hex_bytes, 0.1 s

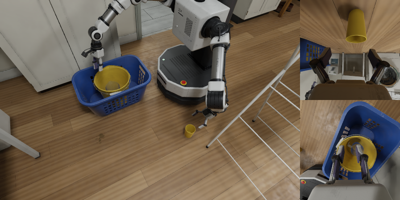R -340 782 846, -11 96 -26, -84 4 54, 31. L 331 1104 629, -68 71 -20, 29 0 -96, 96. Camera 1254, 0 80 60, 100 0 0

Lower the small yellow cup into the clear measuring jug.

800800800800800800AC087683E7EC7E27E37FE000
